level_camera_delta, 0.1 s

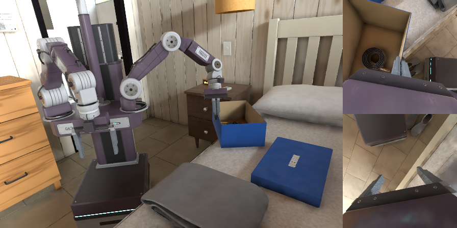R -296 386 659, 0 100 0, 100 0 9, 110. L 194 418 966, -3 91 -42, -100 0 5, 3. Camera 1025, -3 37 93, 100 8 0

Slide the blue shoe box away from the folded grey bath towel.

R500500500500500500500 L518500509500478500497
